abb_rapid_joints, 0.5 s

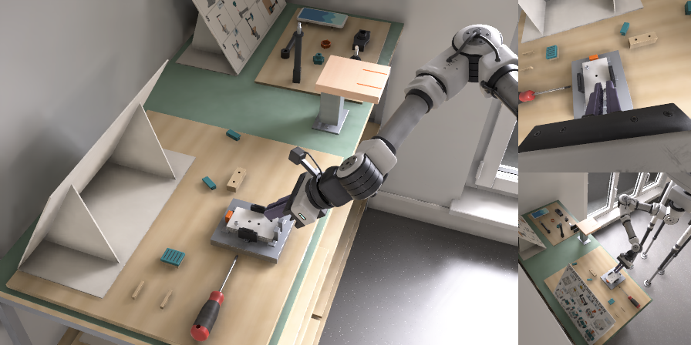R joints 59 94 -106 129 -146 66 88, 765 23 923, 73 -1 -69, -1 -100 0, 8. Torso joints 678. Base. Camera 500 813 1841, 25 -67 -70, -94 -34 0
MoveAbsJ [59.0,93.8,-106.1,129.1,-146.2,66.2,88.2], vmax, fine, tool0;
g_MoveTo 7.6;
Set_torso [677.9];
Set_base [0.0,0.0,0.0];

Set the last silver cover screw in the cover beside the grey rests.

MoveAbsJ [59.0,92.8,-107.1,128.7,-147.6,65.9,88.3], vmax, fine, tool0;
g_MoveTo 0.0;
Set_base [0.0,0.1,0.0];
